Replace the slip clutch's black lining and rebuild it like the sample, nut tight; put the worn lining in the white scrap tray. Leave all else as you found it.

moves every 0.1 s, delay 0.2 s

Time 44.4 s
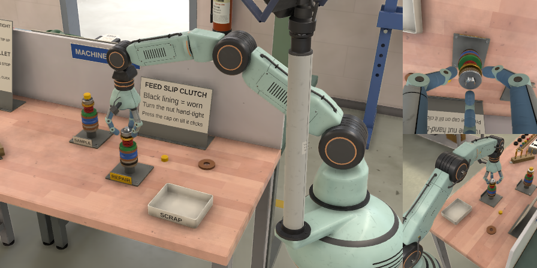C530 R438710611500600501443500582049t500468647i528516647m472516646e518631580

R500500500499555500500
R500500500500554500500
R500500500500554500500
R500500500499555500500
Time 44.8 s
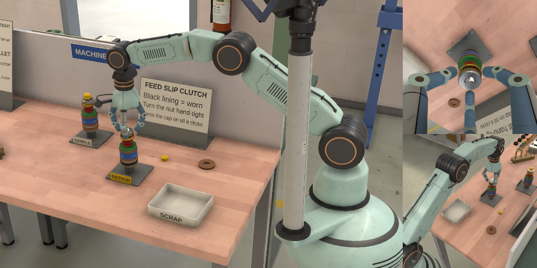C530 R438710611500600500522500598049t500468647i528516647m472516646e518631580

R500500500499555500500
R500500500500555500500
R500500500500554500500
R500500500499543500500
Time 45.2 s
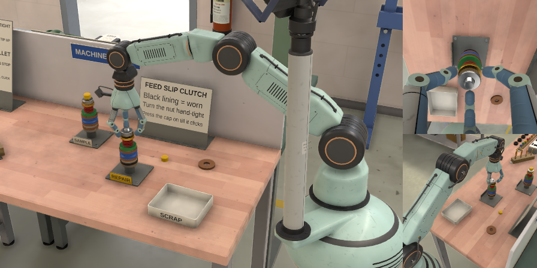C530 R438710611500600500591500541049t500468647i528516647m472516646e518631580

R500500500499521500500
hold
hold
Rt500506500i495497500m505497500
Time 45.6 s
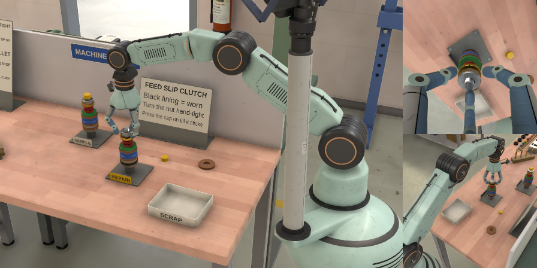C530 R438710611500600499599500513049t500468647i528516647m472516646e518631581

Rt500512500i489494500m510494500
Rt500512500
Rt500506500i489494500m510494500
Rt500505498i495497498m504498498
Rt500512494i487492492m513493493
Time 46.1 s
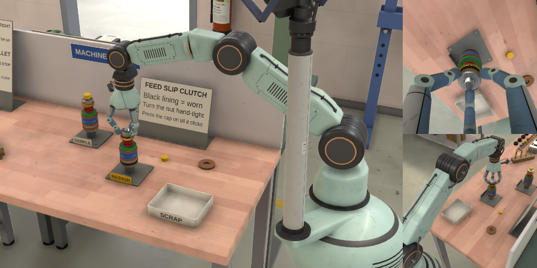C530 R437710611500600499599500513036t500474648i522513648m477513647e518631580

Rt500519491i480488487m520489488
Rt500520491i478487487m522488488
R500500500500496500500i479487488
R500500500501477500500t500518492m520488489
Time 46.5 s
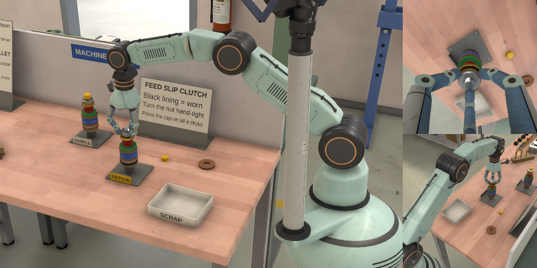C530 R437710611500600499599500513034t500475647i521512646m478513646e518631580

R501499500501456500500
R501499500501446500500
R500499500500445500500
R500499500500446500500
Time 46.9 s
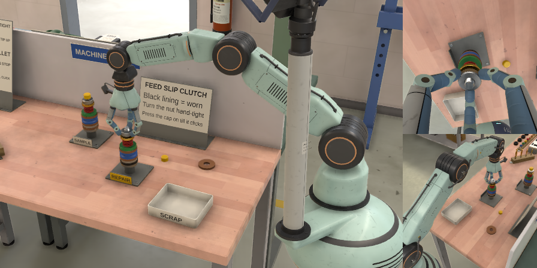C530 R437710611500600500584500555033t500475647i521512646m478512646e518631580

R501499500501445500500
R501499500501445500500
R501499500501444500500
R501499500501444500500
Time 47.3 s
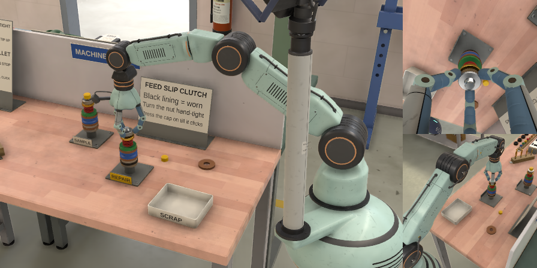C530 R437710611501600500517500599033t500475647i521512647m479513646e517631580

R501498500501444500500
R501498501500445500500
R501498501500445500500
R501498501501444500500
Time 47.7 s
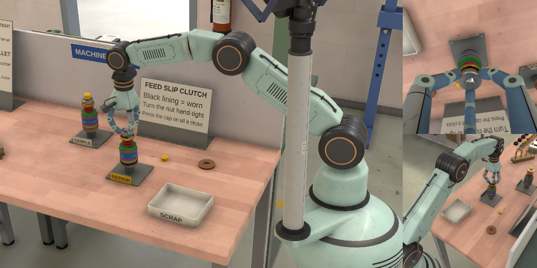C530 R437710611501600501438500579033t500476647i522512647m479513646e518631580

R500498500501445500500
R500498500501445500500
R501498501500445501500
R501498501500444500500
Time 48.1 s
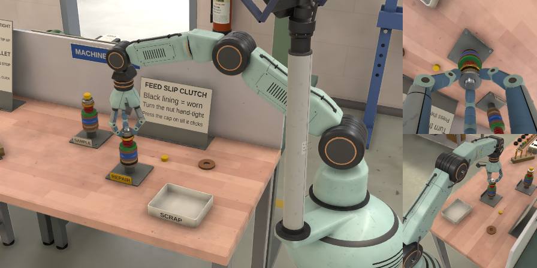C530 R437710611501600501400501507033t500476647i522512647m479513646e518631580

R500498500501444500500
R500498500501444500500
R501497500500445500500
R500497500500445500500m520486489
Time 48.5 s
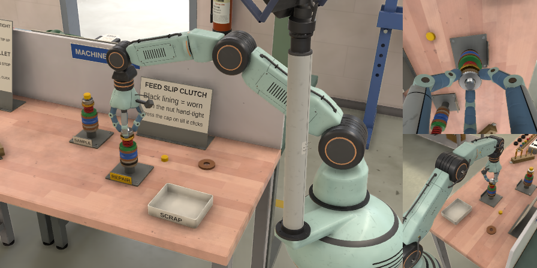C530 R437710611500600501436501423033t500476646i521513647m479513646e518631580

R500497500500444501500
R501498500501444501500
R501500500501446500500
R500500500501445500500
